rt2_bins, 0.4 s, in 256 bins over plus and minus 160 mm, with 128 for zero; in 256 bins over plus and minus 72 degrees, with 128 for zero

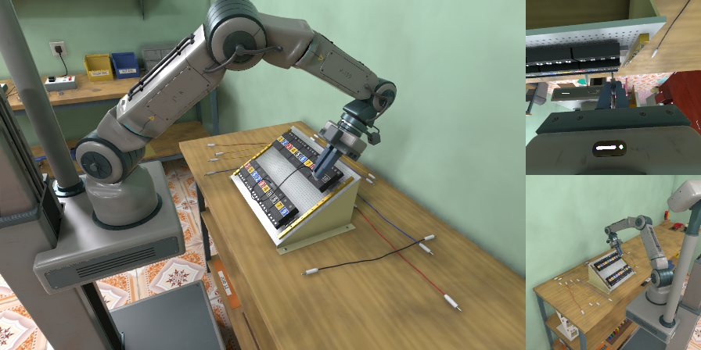R 507 -166 168, -59 -1 -81, 2 -100 -1, 8. Base. Camera 124 -675 564, 35 76 -55, 91 -41 1

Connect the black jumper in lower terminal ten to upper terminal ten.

0 133 127 120 128 128 128 255 128 128 128
